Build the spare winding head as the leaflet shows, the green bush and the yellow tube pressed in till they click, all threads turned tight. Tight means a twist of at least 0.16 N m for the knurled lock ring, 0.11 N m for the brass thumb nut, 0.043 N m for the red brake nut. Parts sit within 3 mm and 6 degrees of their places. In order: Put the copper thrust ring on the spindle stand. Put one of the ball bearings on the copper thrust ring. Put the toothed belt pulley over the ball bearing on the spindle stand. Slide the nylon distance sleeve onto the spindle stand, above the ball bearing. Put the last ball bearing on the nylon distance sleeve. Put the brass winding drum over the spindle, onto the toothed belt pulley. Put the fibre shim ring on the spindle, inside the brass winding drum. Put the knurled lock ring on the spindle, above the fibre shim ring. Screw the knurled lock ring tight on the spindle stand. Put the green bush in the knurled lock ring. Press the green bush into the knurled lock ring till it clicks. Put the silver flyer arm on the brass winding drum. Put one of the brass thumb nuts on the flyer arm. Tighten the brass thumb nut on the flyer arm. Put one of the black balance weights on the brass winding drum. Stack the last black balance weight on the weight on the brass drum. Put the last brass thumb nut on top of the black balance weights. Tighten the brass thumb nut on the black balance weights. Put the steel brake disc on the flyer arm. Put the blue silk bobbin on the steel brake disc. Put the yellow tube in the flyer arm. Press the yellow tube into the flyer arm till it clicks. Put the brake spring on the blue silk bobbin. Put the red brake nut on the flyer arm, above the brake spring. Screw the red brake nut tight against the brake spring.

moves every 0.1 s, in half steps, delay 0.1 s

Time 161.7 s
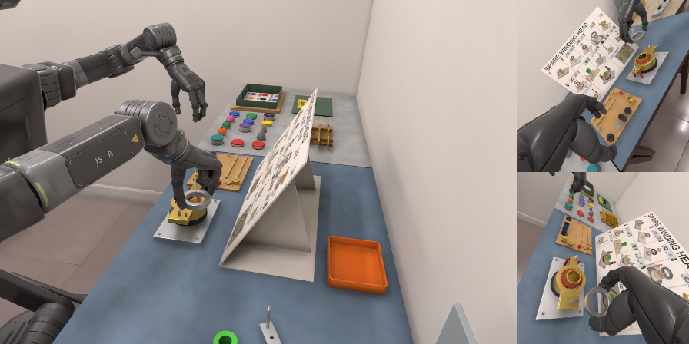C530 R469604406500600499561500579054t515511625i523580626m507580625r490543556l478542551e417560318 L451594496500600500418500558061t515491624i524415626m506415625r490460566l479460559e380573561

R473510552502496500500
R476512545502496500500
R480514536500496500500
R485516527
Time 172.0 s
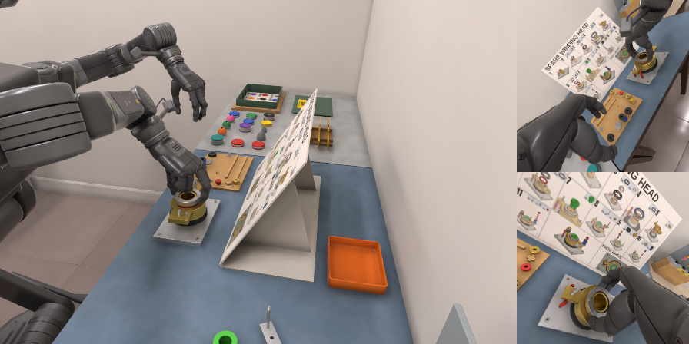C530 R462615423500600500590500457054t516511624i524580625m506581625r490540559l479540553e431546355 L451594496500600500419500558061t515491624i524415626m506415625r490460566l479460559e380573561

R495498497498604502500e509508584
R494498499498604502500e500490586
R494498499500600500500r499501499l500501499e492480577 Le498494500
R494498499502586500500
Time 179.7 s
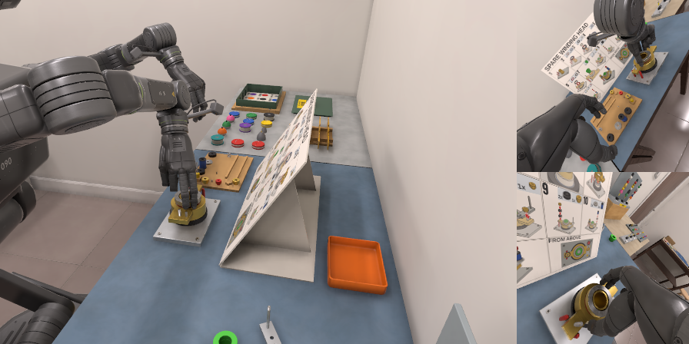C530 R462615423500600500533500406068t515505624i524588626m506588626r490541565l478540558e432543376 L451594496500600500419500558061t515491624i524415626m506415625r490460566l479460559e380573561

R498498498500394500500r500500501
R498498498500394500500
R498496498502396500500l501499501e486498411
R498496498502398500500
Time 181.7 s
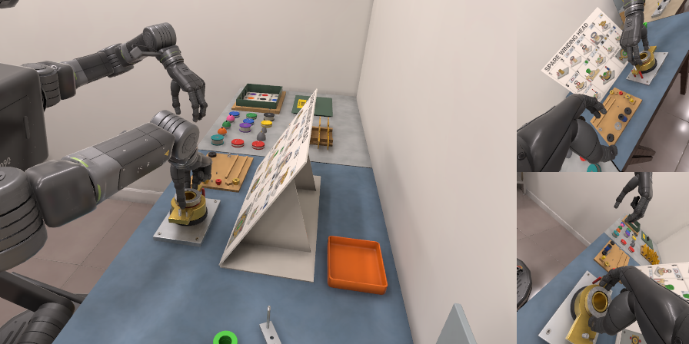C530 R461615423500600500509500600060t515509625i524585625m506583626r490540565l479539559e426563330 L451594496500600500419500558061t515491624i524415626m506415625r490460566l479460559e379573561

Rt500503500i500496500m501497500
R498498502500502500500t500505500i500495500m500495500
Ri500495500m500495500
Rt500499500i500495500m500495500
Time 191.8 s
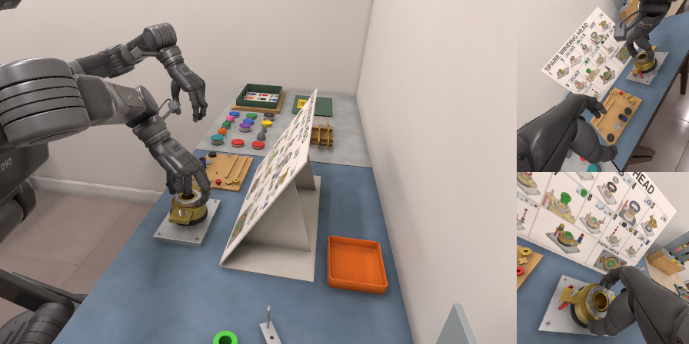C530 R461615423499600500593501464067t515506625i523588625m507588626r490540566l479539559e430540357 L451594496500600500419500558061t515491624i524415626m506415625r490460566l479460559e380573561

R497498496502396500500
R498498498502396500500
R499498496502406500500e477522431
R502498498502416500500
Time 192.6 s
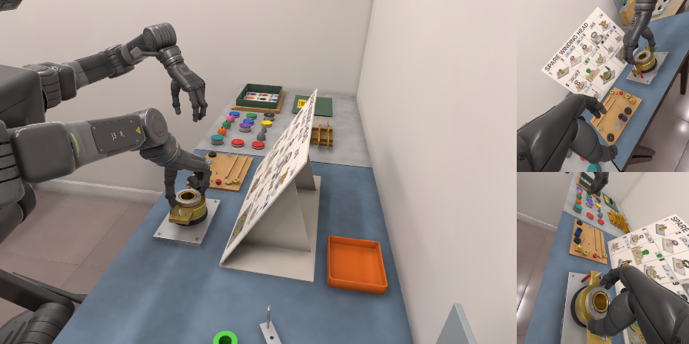C530 R461615423500600499557501582067t515506625i523588625m507588626r490540566l479539559e423549331 L451594496500600500418500558061t515491624i524415626m506415625r490460566l479460559e380574561

R497500496500432500500t500505500i500498500m500497499r500500499
R497500496500442500500t500502500m500498500r499500500
R498496498502466500500t500504500i500498500m500498500r500500499
Rt500499500m500501500r500500501
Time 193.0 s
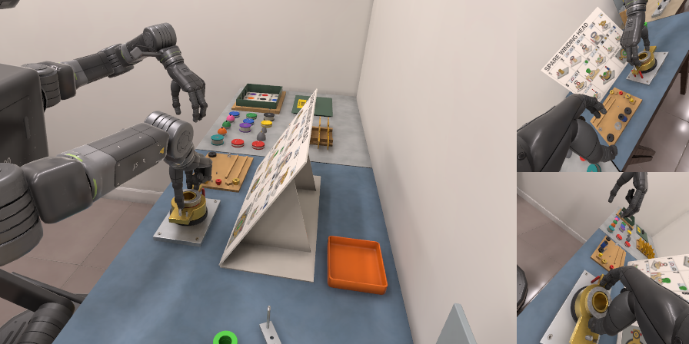C530 R461615423500600499514501599062t515508625i523586625m506585625r490540566l479539559e425562330 L451594496500600500419500558061t515491624i524415626m506415625r490460566l479460559e380573561

Rr500500501
R496498501498498498500m501503500
Rm501504500
Rt500501500i500499500m501501500r500500499
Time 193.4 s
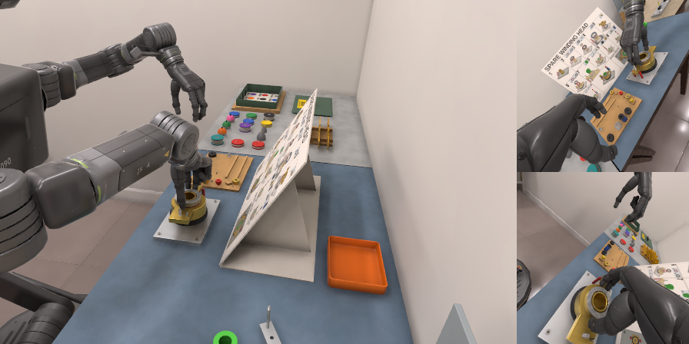C530 R461615423500600500509500600062t515508625i523586625m506583625r490540567l479539559e426563330 L451594496500600500419500558061t515491624i524415626m506415625r490460566l479460559e380573561

R496500501500500500500t500505500i500495500m500496500
hold
R496502501500502500500t500504500i500495500m500495500
R498500500t500499500i500495500m500501500
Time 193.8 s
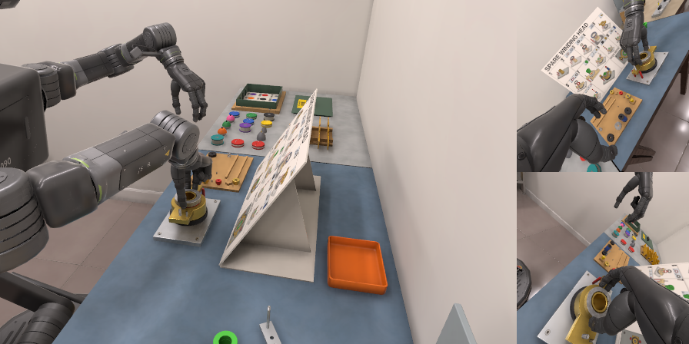C530 R461615423500600500509500600057t515510625i523582625m506581625r490540566l479539559e426563330 L451594496500600500418500558061t515491624i524415626m506415625r490460566l479460559e380573561

R498500498500518500500i500495500
R498500498498542500500t501501500i501500500m501500500
R500498498498562498500t501507500i500499500m500496500l500500499
R500498498500572498500t501512499i499496499m500494499r500500497l500500497
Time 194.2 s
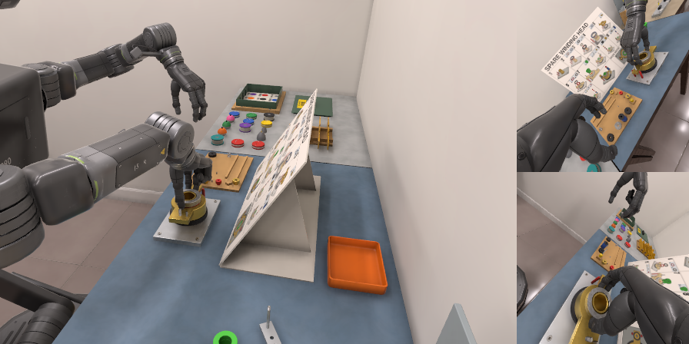C530 R461615423499600500523501597057t514508624i524579626m506581625r490540566l479539559e425561329 L451594496500600500418500558061t515491624i524415626m506415625r490460566l479460559e380573561

R498498498502578500500t501514499i499494499m500494499l501500497
R498496498502580500500r500500497e501468518
R498496498500582500500i499492499m500492499r500500497l501501498
R498498498500588500500t502512499l501501498
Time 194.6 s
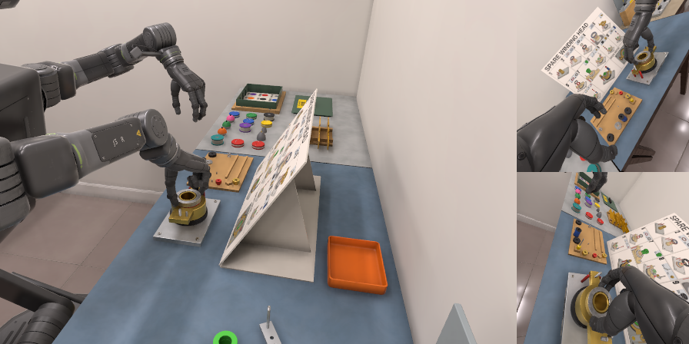C530 R461615423500600500569501573054t514511624i524579625m506580625r490540563l479539556e424552331 L451594496500600500418500558061t515491624i524415626m506415625r490460566l479460559e380573561

R498498498500598500500r500500497l500500498
R498498498500604500500r500500497l500500498e528476584
R498498498500606500500
R496496499500606500500t502512499r500501498l500501498
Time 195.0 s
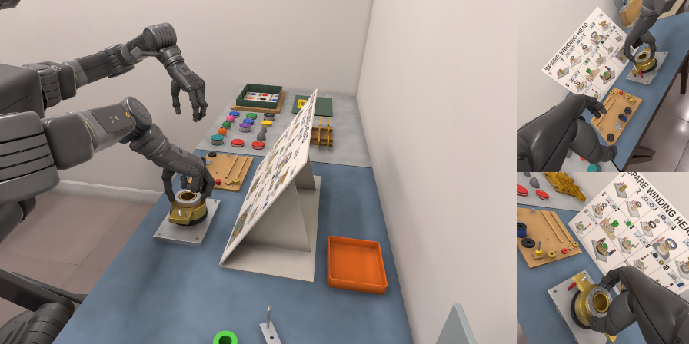C530 R462616423500600500599500515054t514511624i524579625m506580625r490540559l479540554e428548342 L451594496500600500418500558061t515491624i524415626m506415625r490460566l479460559e380573561

R496498499498606500500e523496600
R496498499498606502500
R494498499500604502500m500492498r500501499l500501499e514512585
R494498499500604502500e503494583
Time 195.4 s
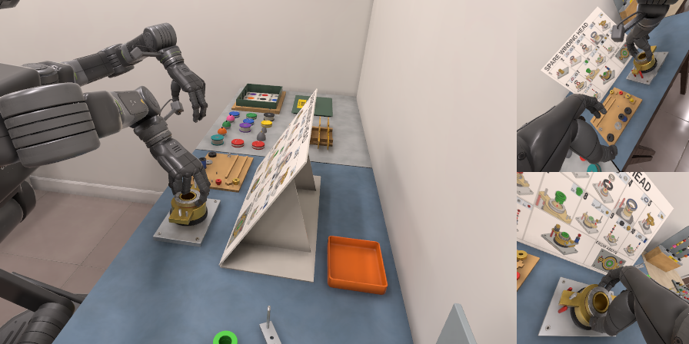C530 R462616423500600500583500444054t514511624i524579625m506580626r490540558l479541552e433547361 L451594496500600500419500558061t515491624i524415626m506415625r490460566l479460559e380573561

R492498499498604502500e494476587
R492496501498598502500r499501499e492480575
R494496503500580502500e502516544
R494498503502556502500t500506500i499496500m500496500e512540518
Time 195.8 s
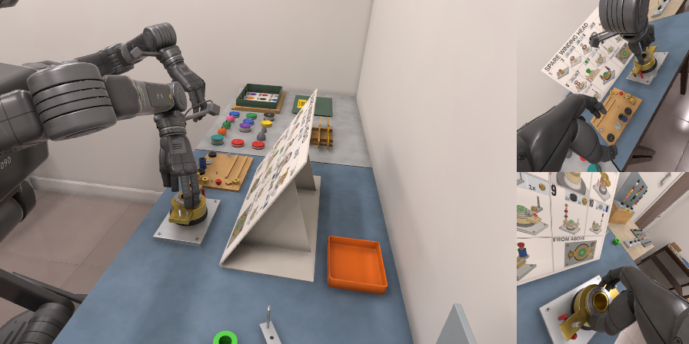C530 R462615423501600500525499403054t515511624i524580625m506580625r490541557l478542551e432545376 L451594496500600500419500558061t515491624i524415626m506415625r490460566l479460559e379572561

R494498501502528502500t500499500i500499500m500499500r501499501
Ri500501500m500501500
R494498501500502502500t500498500i500501500
Rt500498500i500501500m500501500
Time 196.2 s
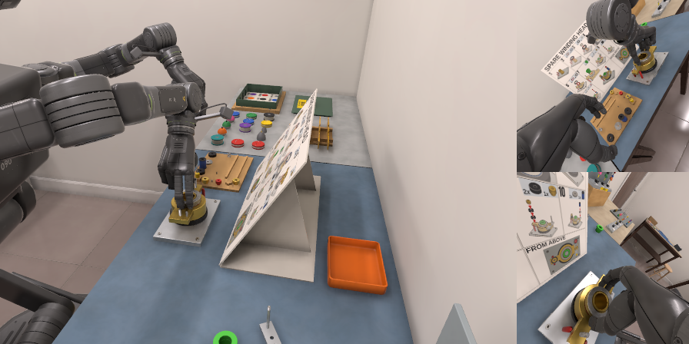C530 R462615423501600500501500400056t515510624i525581625m506582626r491541557l478542551e434549378 L451594496500600500419500558061t515491624i524415626m506415625r490460566l479460559e380573561

R496498501t500496500i500501500m500502500
Rt500496500i499506500m500506500r500499502l500498502
Rm500506499r499499506l501497503
Rm500503500l500498505
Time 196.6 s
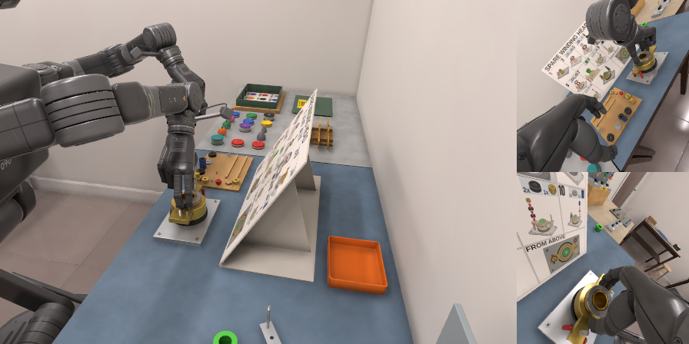C530 R461615423500600500500500400064t515507624i525585626m506586626r491540558l478541552e434550378 L451594496500600500418500558061t515491624i524415626m506415625r490460566l479460559e380573561

R498498498500496500500i499500500
R498498498500476500500i500499500m500499500r500500502l500500502e492474499
R499498496500450500500r500500502l501500502e481446497
R499496496500422500500r500500502e480442479
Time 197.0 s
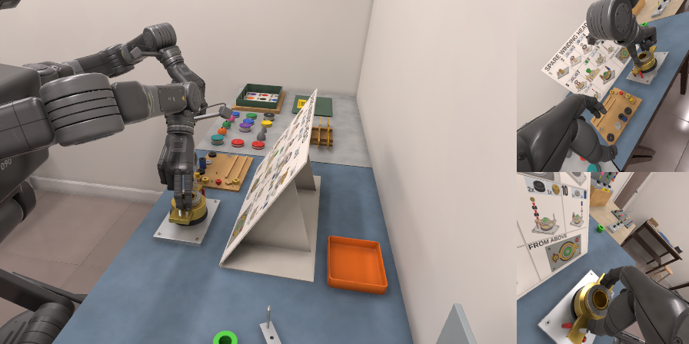C530 R461616423500600500506500400068t515506624i523588626m506588625r490540563l478539556e433548378 L451594496500600500418500558061t515491624i524415626m506415625r490460566l479460559e380573561

R497496496500406500500l501500502
R497498496500396500500r500500501l500500502
R500498498502394500500
R500496498502396500500
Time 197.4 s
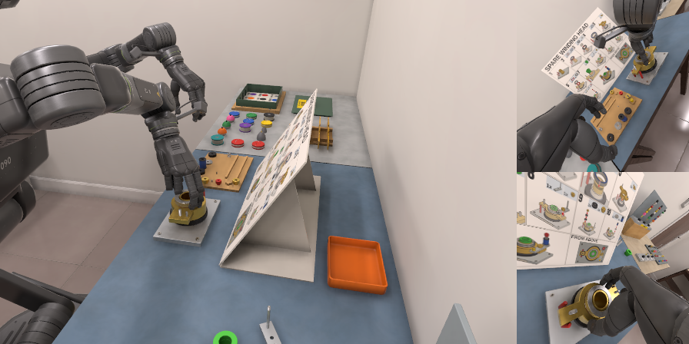C530 R461616423500600500564500423067t515506624i524588625m506588625r490540565l479539559e430539370 L451594496500600500419500558061t515491624i524415626m506415625r490460566l479460559e380573561

R498498498500396500500
R498498498500396500500e484508405
R498498498500396500500t500502500i500498500m500498500
R497496496500412500500t500505500
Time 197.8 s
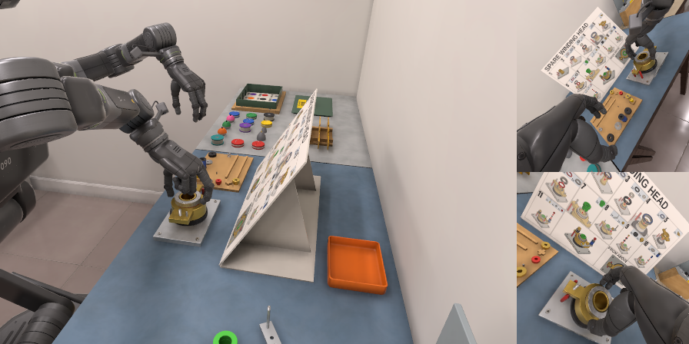C530 R461616423499600500599500488067t515506624i524588625m506588625r490540566l479539559e428539352 L451594496500600500419500558061t515491624i524415626m506415625r490460566l479460559e380573561

R497498496500432500500t500502500e484512444
R500498498502460500500
hold
hold
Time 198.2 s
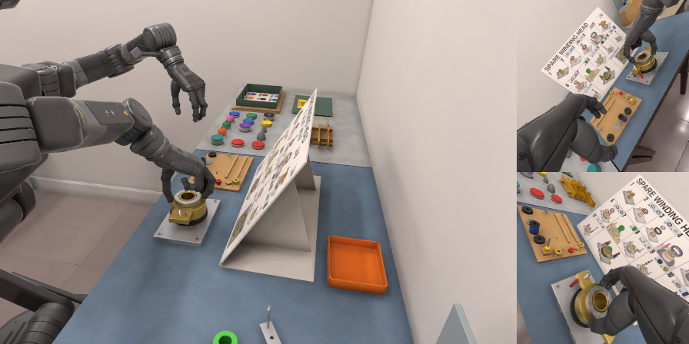C530 R461615423500600499593500537063t515508624i524586625m506586625r490540566l479539559e424542339 L451594496500600500419500558061t515491624i524415626m506415625r490460566l479460559e380573561

hold
hold
Rt500505500i500495500m500495500
R500498498500502500500
Ri500495500m500495500
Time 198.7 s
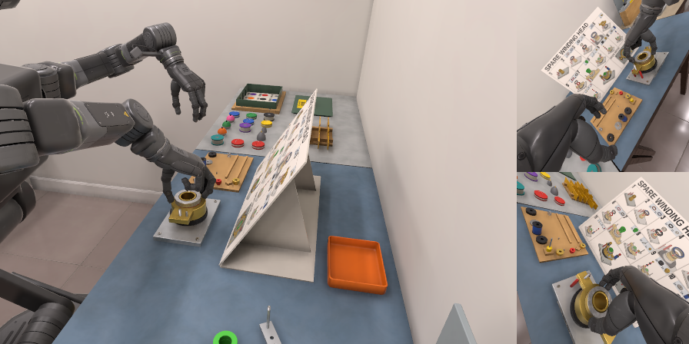C530 R461615423500600500593500538058t515510624i524583626m506583625r490540566l479539559e424542339 L451594496500600500418500558061t515491624i524415626m506415625r490460566l479460559e380573561

R498498498500506500500t500499500i500495500m500499500
R498498498500528500500t500501500i500499500
R498498498500554500500t500507500i499498500m500497500r500501499l500500499
R498498498500572500500t501512499i499496499m500495499r500500497l501500497e516484566
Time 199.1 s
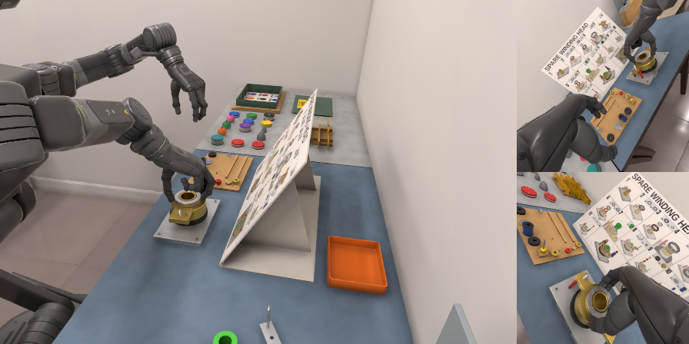C530 R461615423500600500597500525056t515510624i524581626m506582625r490540566l479539559e425541341 L451594496500600500419500558061t515491624i524415626m506415625r490460566l479460559e380573561

R498498498500580500500t501513499i499495500m500493499
R500498498500582500500t501513499i500493500m500492499r500500497l501501497
R500498498500582500500r500500497l501501497e514496577
R498498498500574500500i499493499r500500497
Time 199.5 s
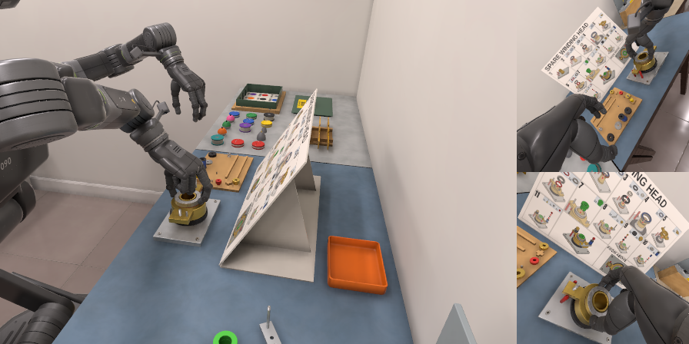C530 R462615423500600500595501470053t515512624i524580626m506581626r490540562l479539556e428539354 L451594496500600500418500558061t515491624i524415626m506415625r490460566l479460559e380573561

R498498498498566500500t502513499r500500497l500500498
R498498498500556500500
R496498499500548500500r500501497l500500498e504504542
R496498499500538500500
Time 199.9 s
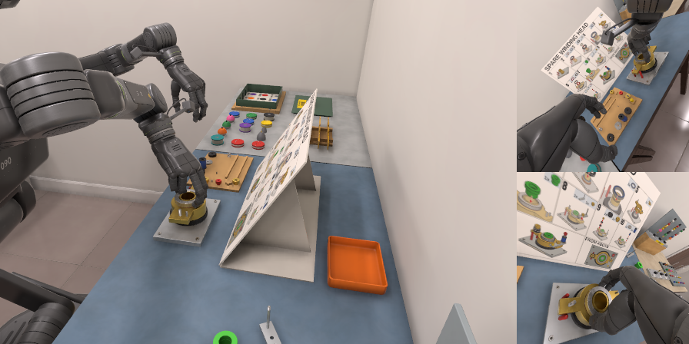C530 R462615423500600500572500431053t515513625i524580625m507581626r490540559l479540553e431540366 L451594496500600500418500558061t515491624i524415626m506415625r490460566l479460559e380573561

R498498498500530500500
R498498498500516500500r500501499l500501499
R498498498500506500500
hold
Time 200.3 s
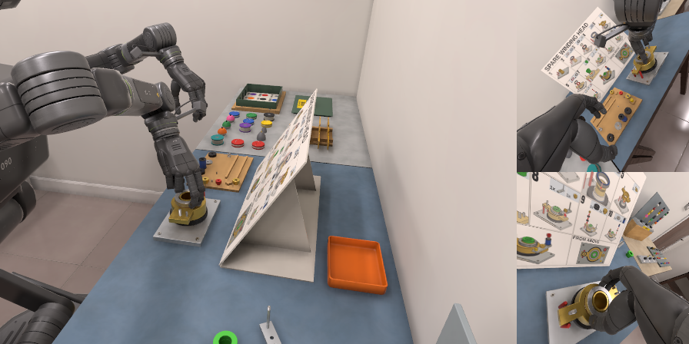C530 R462615423500600500559500419053t516513625i524581625m507581626r490541557l479540552e431541371 L451594496500600500419500558061t515491624i524415626m506415625r490460566l479460559e380573561

Rm499492498r499501499l500501499
hold
hold
R496498499500516500500
R496498499500530500500
